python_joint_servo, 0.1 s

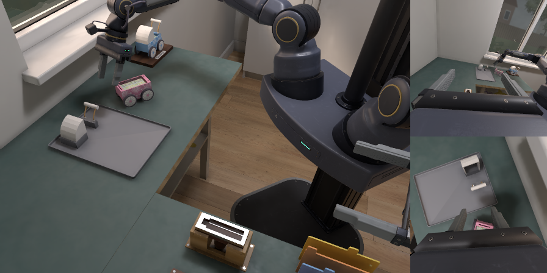R joints 64 62 74 76 110 -62 -21, 584 -422 130, 38 20 -90, 44 -90 -1, 56. L joints 65 11 14 110 63 91 54, 386 328 359, 57 -82 -7, -81 -57 15, 110. Torso joints 530. Camera 721 500 724, -34 -64 -69, -89 45 3
right.servo_j([1.124, 1.085, 1.297, 1.330, 1.924, -1.075, -0.364])
right.gripper.move(0.056)
left.servo_j([1.140, 0.187, 0.237, 1.912, 1.099, 1.585, 0.941])
left.gripper.move(0.110)
torso.move(0.530)

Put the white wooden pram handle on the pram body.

right.servo_j([0.981, 1.184, 1.302, 1.121, 1.949, -1.140, -0.595])
left.servo_j([1.141, 0.186, 0.236, 1.912, 1.099, 1.587, 0.941])
